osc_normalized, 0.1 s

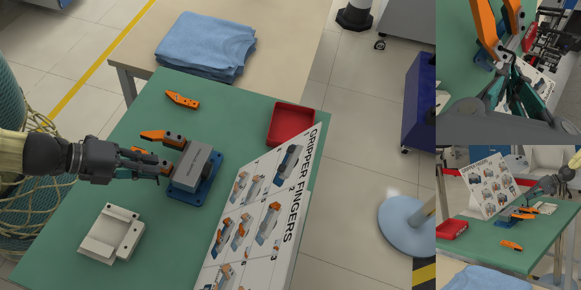R 772 -66 122, 71 51 -49, 39 29 87, 4. Camera 1060 -401 787, -21 55 -81, 92 38 2

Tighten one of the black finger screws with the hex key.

[-0.014, -0.006, 0.000, -0.003, -0.001, -0.062, 1.00]
